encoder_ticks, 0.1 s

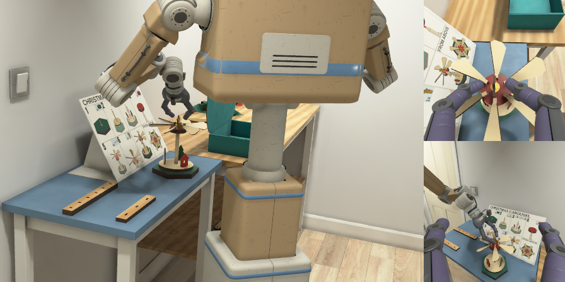R joints 31 38 -14 104 -65 26 139, 400 -112 1253, 12 99 -7, 99 -12 -2, 126, tips 0 -74 146, 0 74 147. L joints 24 30 -39 113 -52 -59 163, 436 147 1011, 59 -28 -76, -49 -87 -6, 31, tips 0 24 146, 0 -23 147. Torso joints 680. Base. Camera -1459 659 1467, 91 -31 -27, -30 -95 7
2404,2477,1890,3226,1308,2339,3632,126,0,-74,146,0,74,147,2318,2393,1607,3337,1457,1377,3900,31,0,24,146,0,-23,147,680,0,0,2048

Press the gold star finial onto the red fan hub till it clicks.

2403,2477,1891,3228,1308,2338,3633,126,0,-74,146,0,74,147,2237,2403,1701,3439,1446,1358,3875,30,0,24,146,0,-23,147,680,0,0,2048
